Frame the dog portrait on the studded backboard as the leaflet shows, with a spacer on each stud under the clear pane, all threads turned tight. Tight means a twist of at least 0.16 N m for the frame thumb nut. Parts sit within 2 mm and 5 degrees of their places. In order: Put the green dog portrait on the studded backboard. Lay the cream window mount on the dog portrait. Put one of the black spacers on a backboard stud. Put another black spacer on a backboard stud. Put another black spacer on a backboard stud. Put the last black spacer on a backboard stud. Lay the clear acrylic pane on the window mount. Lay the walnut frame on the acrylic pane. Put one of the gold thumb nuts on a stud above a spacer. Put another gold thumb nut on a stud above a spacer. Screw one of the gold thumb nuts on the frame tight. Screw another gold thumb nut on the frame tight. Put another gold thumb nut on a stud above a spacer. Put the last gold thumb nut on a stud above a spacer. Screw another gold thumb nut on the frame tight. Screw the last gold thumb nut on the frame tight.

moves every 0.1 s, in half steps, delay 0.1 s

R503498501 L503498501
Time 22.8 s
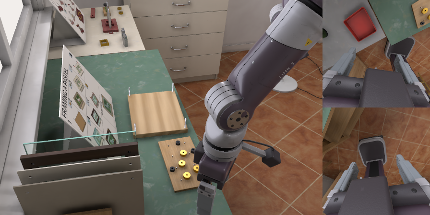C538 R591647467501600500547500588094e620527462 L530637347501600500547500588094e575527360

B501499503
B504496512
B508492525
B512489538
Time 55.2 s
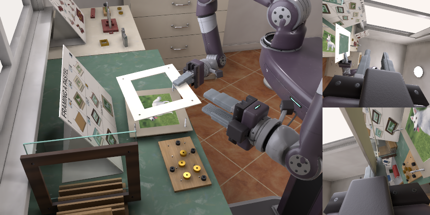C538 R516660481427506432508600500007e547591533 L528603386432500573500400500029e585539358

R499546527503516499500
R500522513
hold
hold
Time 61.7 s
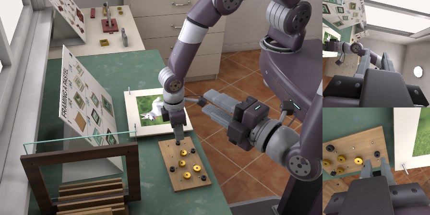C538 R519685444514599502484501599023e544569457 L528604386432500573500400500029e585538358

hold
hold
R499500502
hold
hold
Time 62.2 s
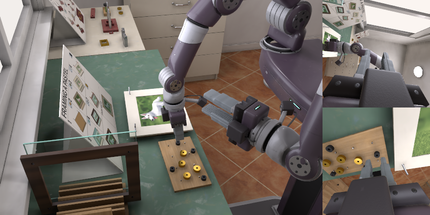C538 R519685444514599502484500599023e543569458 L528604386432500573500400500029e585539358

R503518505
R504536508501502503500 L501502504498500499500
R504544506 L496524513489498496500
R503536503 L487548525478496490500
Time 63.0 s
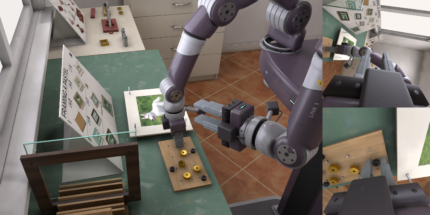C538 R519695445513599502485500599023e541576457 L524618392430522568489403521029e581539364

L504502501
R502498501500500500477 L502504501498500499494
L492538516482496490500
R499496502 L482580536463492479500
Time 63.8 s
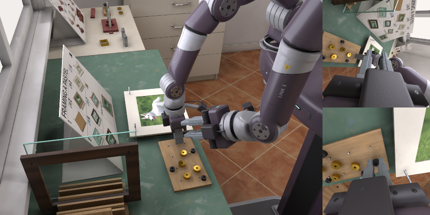C538 R519690445513599502486500599014e543572457 L519641402435557550470420552023e574541377

R494426542499520497500 L495606539445492469500
R490454581499522496500 L494602536446494467500
R487480607501524496500 L494600536453500459500
R487492614503522497500 L493594534462506451500
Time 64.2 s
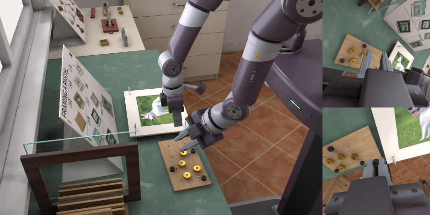C538 R518676453515599499499502600014e545560465 L517663409449584520453454575023e567549396

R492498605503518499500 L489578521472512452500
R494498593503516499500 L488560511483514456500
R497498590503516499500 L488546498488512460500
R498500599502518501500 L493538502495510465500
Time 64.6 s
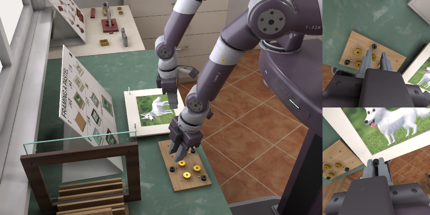C538 R515675475516599497513501599014e543559479 L514680414480598502449488585023e558562405

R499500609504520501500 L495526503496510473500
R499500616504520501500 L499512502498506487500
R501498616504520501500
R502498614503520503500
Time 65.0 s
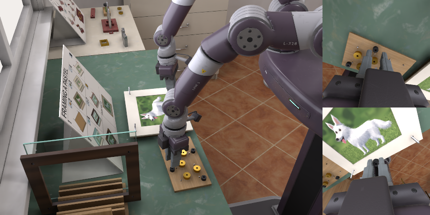C538 R515675496515599495526501597014e543559493 L512687414500600500454500589023e551571406

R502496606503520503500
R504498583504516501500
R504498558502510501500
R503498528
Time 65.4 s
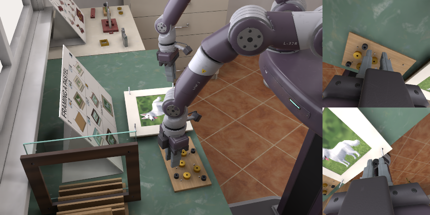C538 R515675516513599494538501592014e545561506 L512687414500600500454500589023e551571406

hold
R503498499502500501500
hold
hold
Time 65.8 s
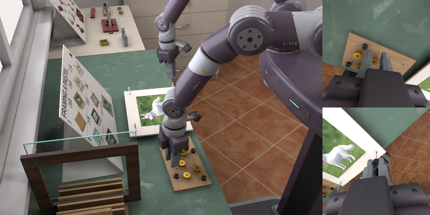C538 R515675521513599494541500591014e545561508 L512687414500600500454500589023e551571406

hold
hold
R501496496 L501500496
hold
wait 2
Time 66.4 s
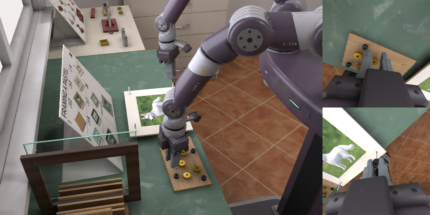C538 R515675521513599494541500591014e545561508 L512687414500600500454500589023e551571406

L504494495500514500500
L505492491500530500500
L507494485500546500500
L508498484500556500500
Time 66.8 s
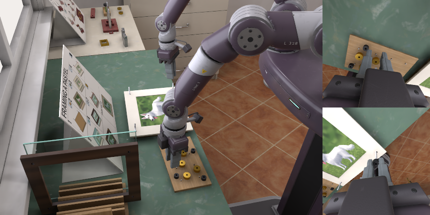C538 R515675521513599494541500591014e545561508 L512686413500600500463500593023e551571405

L508498482500562500500
L510498482500564500500
L510496482500562500500
L508496482498560499500
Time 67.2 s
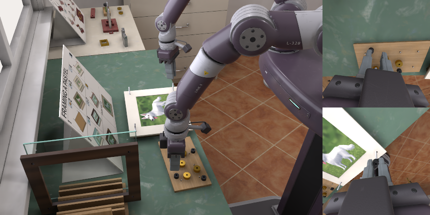C538 R515675521513599494541500591014e545561508 L514686410500600500499500600023e551570403

L508500484497548501500
L508506488499534502500
L506504494500518500500
hold
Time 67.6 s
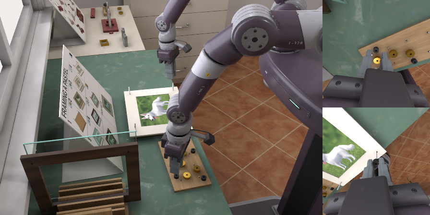C538 R515675521513599494541500591014e545561508 L515686407500600500539500592023e551569402

hold
hold
R510508495 L502518501
R518520491 L502534501
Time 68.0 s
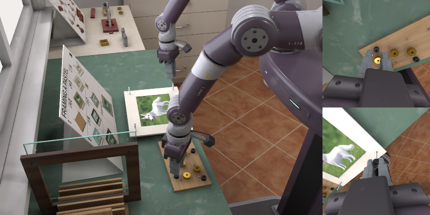C538 R515675521513599494541500591014e545561508 L515687407500600500542500591023e551569402

R516524491 L503540499
R510520495 L501534498
R505516497 L503520499
R503514499
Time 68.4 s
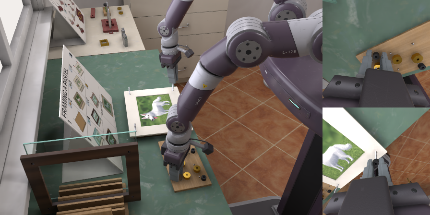C538 R517680520513599494541500591014e544564508 L515695407501600500542500591023e550576402

R503508499
L503498499
hold
L503498499502500501477
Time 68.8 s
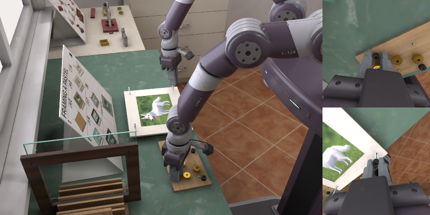C538 R517682520513599494541500591014e544565508 L515695407500600500542500591023e549577402

hold
hold
hold
L501496498
L502478501
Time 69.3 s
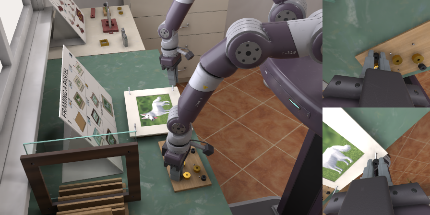C538 R517682520513599494541500591014e544565508 L515695407500600500542500591015e549577402

L502458507500502500500
L506452538500510500500
L512458570499518497500
L515464594499524497500
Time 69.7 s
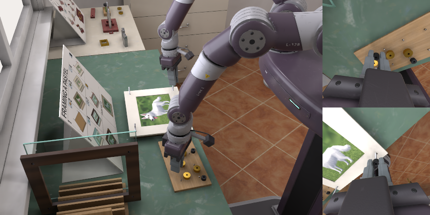C538 R517682519513599494541500591014e544565508 L516688412500600500546500589015e551571404

L515468600501524498500
L517470601503526499500
L519468599503526499500
L521470600502526501500
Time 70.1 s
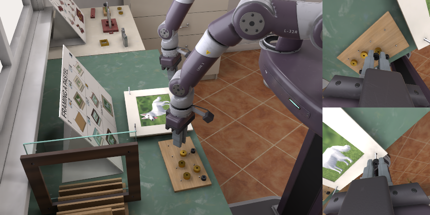C538 R517682520513599494541500591014e544565508 L518682431501600499559500581015e555567416

L523472601502524501500
L525480601502524501500
L526486597502524501500
L521492577502520501500
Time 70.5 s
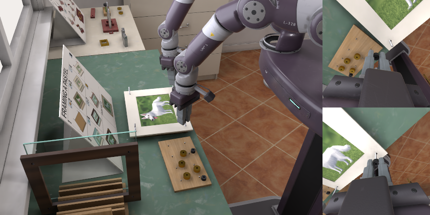C538 R517682520513599494541500591014e544565508 L523676454501600499574500567015e561566428

L516496552502514501500
L508498526502508501500
L506498508
hold
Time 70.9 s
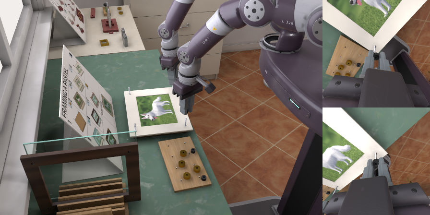C538 R517682520513599494541500591014e544565508 L525676464500600500580500560015e564568435

hold
R503512499 L501512492
R503524499 L501522485
R501532498 L502524488
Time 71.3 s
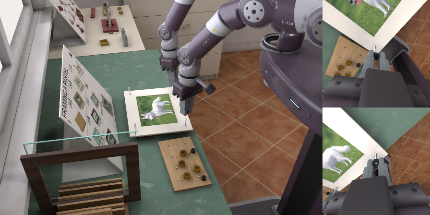C538 R517684520513599494541500591014e543566508 L525677463500600500580500560015e564568435

R501530498 L502518494
R503524499 L501516498
R503514499 L503514499
R503506499 L503508499
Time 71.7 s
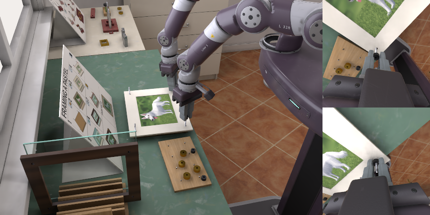C538 R517690520513599494541500591014e542572509 L525682462500600500580500560015e563572435

hold
hold
hold
R503500499500500500510 L501512498
R503496499500500500509 L501524498
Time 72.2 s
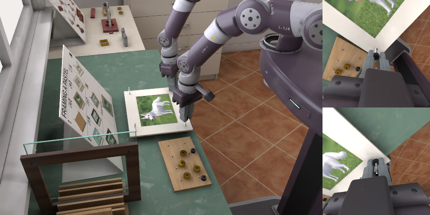C538 R517690520513599494541500591014e542572509 L525682462500600500580500560015e563573435

R503474499 L503532499
R503448499 L503530499
R503436499 L503522499
R503444499 L503514499
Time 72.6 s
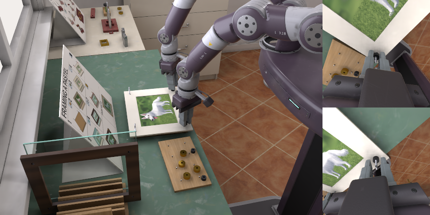C538 R517685520513599494541500591023e543568508 L525689462500600500580500560015e562578436

R503466499 L503508499
hold
hold
R501498498
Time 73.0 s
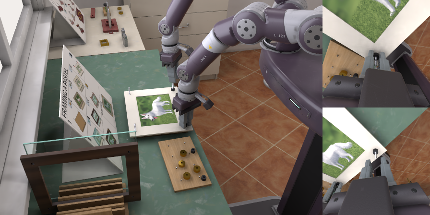C538 R517678520512599494541500591023e545562507 L525690462500600500580500560015e561580436

L503502499500500500510
L503502499500500500509
hold
hold
